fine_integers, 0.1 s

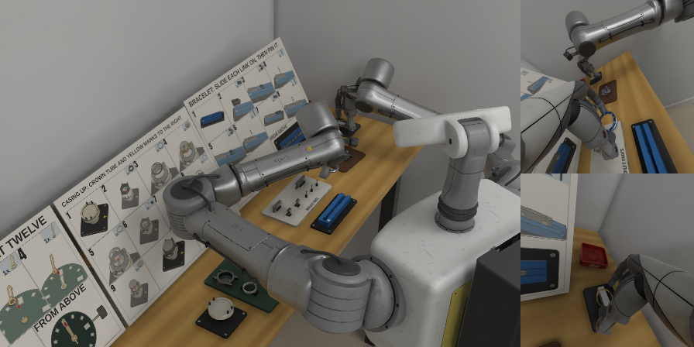R 756 -402 19, 5 12 -99, 93 -38 0, 28, tips 15 20 122, 16 81 123, 7 47 80, -11 44 71. L 539 -157 83, 1 -1 -100, -59 81 -2, 23, tips 15 -22 123, 18 -74 123, 7 -48 68, -11 -47 60. Base. Camera -513 848 1120, 65 -49 -59, -60 -80 0
75582,-40194,1904,-25432,-17110,-1751,2780,1472,2015,12185,1646,8135,12338,663,4694,8033,-1066,4368,7118,53897,-15713,8287,-9649,29807,-278,2317,1495,-2192,12254,1789,-7429,12306,673,-4830,6768,-1086,-4711,6025,0,0,0

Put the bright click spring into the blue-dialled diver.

75572,-40173,1753,-25440,-17112,-1766,2749,1486,2103,12186,1642,8121,12334,665,4695,8043,-1064,4367,7127,53907,-15713,8284,-9649,29808,-280,821,1489,-3066,12073,1895,-6667,12052,672,-4832,6760,-1085,-4718,6027,11,8,-1
